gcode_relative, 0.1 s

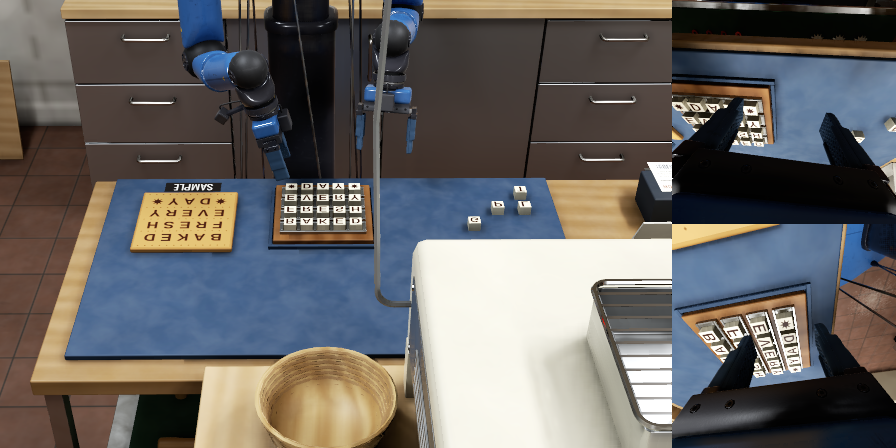R 366 -37 107, 0 27 -96, -100 0 0, 72. L 305 179 112, 34 -6 -94, 16 99 0, 94. Base. Camera 2104 36 1203, -81 2 -58, 2 100 1

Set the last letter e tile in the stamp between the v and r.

T1 G91 G1 X-7.7 Y-15.4 Z1.5 A2.9 B-0.2 C0.0 S94.0
